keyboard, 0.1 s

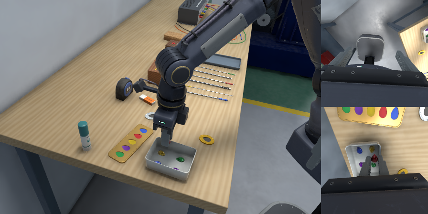R 43 493 479, 0 100 0, 35 0 94, 17. L 283 286 194, 0 100 0, -59 0 81, 110. Camera 555, 3 63 78, 100 -5 0

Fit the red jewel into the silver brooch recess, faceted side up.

R> a7 w27 q5 x5
